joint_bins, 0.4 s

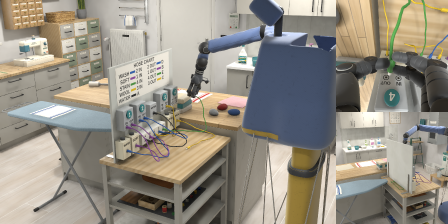R joints 107 65 -119 102 -63 -6 36, 782 -532 296, 27 -1 -96, 0 100 -1, 4, tips 0 -16 159, 15 9 161, -15 13 161. Torso joints 885. Base. Camera -515 1993 1134, 49 -81 -32, -86 -51 -2

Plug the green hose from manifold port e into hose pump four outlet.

113 94 119 67 131 167 89 0 128 128 128 128 128 128 128 128 128 127 128 128 128
